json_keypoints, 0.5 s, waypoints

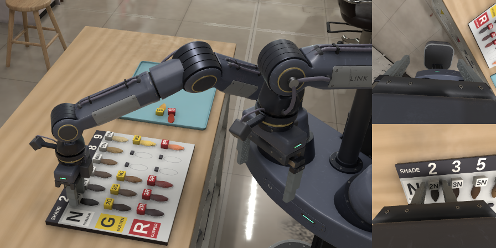R 630 -305 875, 0 0 -100, -73 -68 0, 36. L 432 109 1153, 0 0 -100, 0 -100 0, 110. Camera 952 540 1748, -49 -63 -59, -80 59 3
{"right": {"points": [629.9, -304.6, 994.6, 650.4, -285.6, 874.6, 609.3, -323.9, 874.6]}, "left": {"points": [432.5, 109.2, 1273.1, 432.3, 44.2, 1153.0, 432.3, 174.2, 1153.1]}}

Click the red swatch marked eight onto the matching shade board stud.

{"right": {"points": [597.1, -322.0, 1025.4, 617.7, -302.9, 905.4, 576.6, -341.1, 905.4]}, "left": {"points": [432.3, 109.2, 1273.1, 432.1, 44.3, 1153.1, 432.1, 174.3, 1153.2]}}
